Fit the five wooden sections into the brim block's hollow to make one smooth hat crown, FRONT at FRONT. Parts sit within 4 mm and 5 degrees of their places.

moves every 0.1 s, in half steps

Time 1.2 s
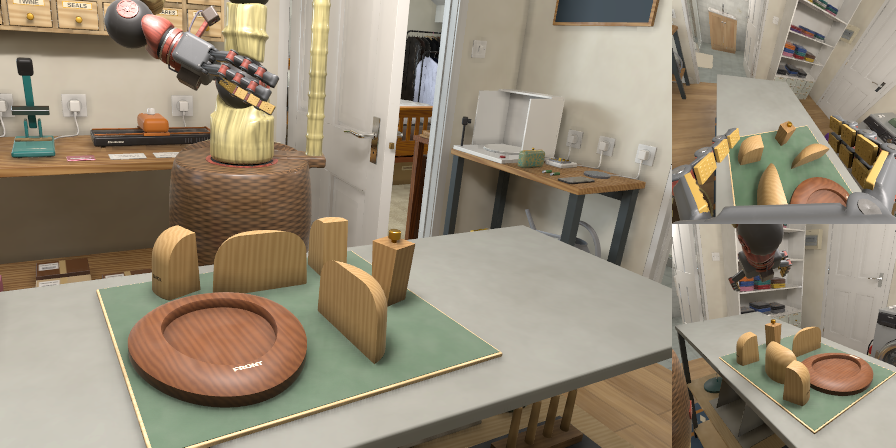C519 R475529498591542494511464407132e434426571

B498511500
hold
hold
hold
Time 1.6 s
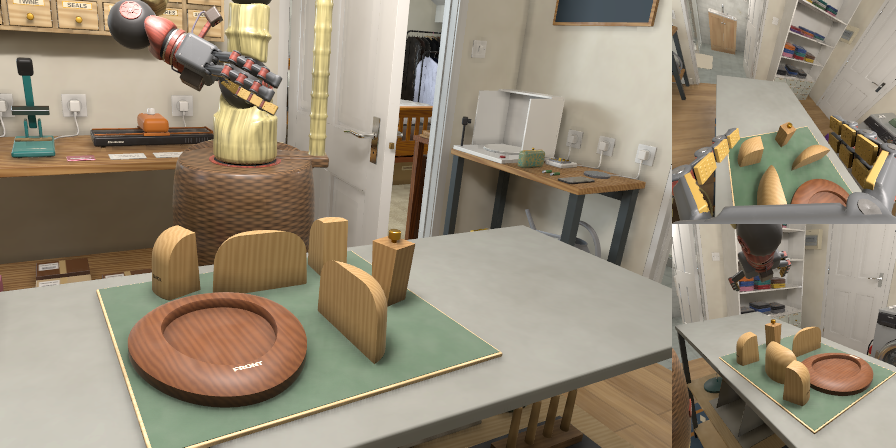C519 R475529497591541494510464407132e436426571

hold
hold
hold
hold
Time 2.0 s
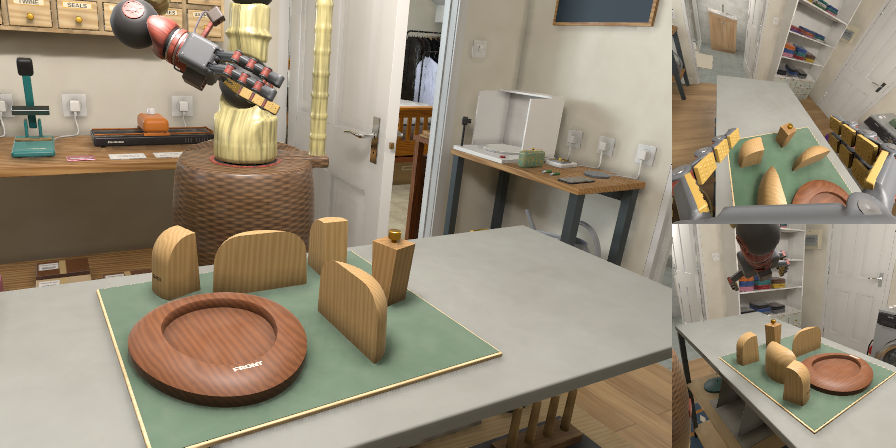C519 R475529498591541494511464407132e437426572

hold
hold
hold
R512516514508494511466
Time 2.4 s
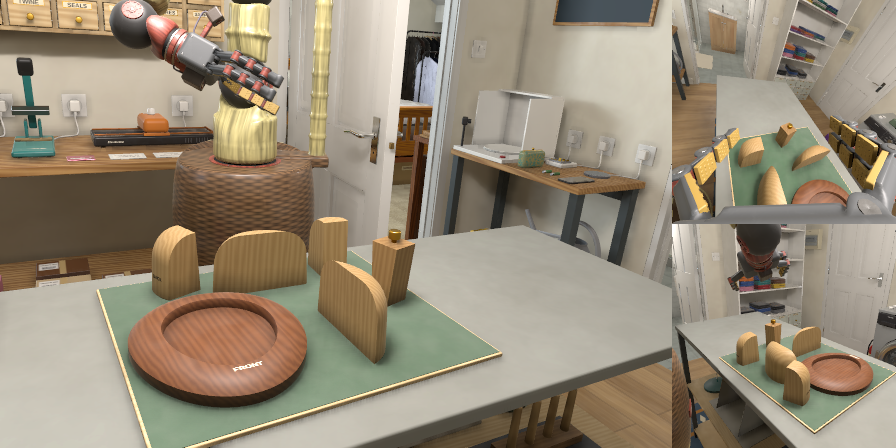C519 R475529498591542495511465407132e437426572

R528538526517488523500
R539560536523482538500
R542572541525480550500
R540576537519480560500
